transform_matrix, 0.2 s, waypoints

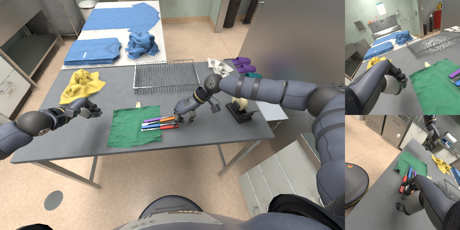R 476 -97 878, -10 -1 -99, 0 100 -1, 32, tips 15 25 124, 21 95 127, 4 51 125, -13 52 121, -28 81 109. L 520 271 938, 19 -37 -91, -98 0 -20, 0, tips 14 -43 123, 22 -52 126, 4 -50 125, -13 -51 122, -27 -53 109. Base. Head -6 54. Camera 123 -7 1438, 58 -6 -81, -10 -99 0
right matrix: -0.995 -0.003 -0.103 0.476 -0.002 1.000 -0.007 -0.097 0.103 -0.007 -0.995 0.878; gripper: 0.032; thumb: 0.015 0.025 0.124; index: 0.021 0.095 0.127; middle: 0.004 0.051 0.125; ring: -0.013 0.052 0.121; little: -0.028 0.081 0.109
left matrix: -0.078 -0.979 0.188 0.520 -0.928 0.002 -0.372 0.271 0.364 -0.203 -0.909 0.938; gripper: 0.000; thumb: 0.014 -0.043 0.123; index: 0.022 -0.052 0.126; middle: 0.004 -0.050 0.125; ring: -0.013 -0.051 0.122; little: -0.027 -0.053 0.109
base: 0.000 0.000 0.000
head: -0.102 0.948

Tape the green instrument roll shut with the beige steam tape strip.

right matrix: -0.994 0.007 -0.108 0.476 0.006 1.000 0.002 -0.095 0.108 0.002 -0.994 0.857; gripper: 0.030; thumb: 0.015 0.031 0.124; index: 0.021 0.104 0.125; middle: 0.004 0.050 0.125; ring: -0.013 0.051 0.121; little: -0.028 0.073 0.109
left matrix: -0.076 -0.978 0.193 0.520 -0.931 0.001 -0.364 0.271 0.356 -0.207 -0.911 0.938; thumb: 0.014 -0.044 0.123; index: 0.022 -0.049 0.125; middle: 0.004 -0.049 0.125
base: 0.000 0.000 -0.001
head: -0.105 0.947
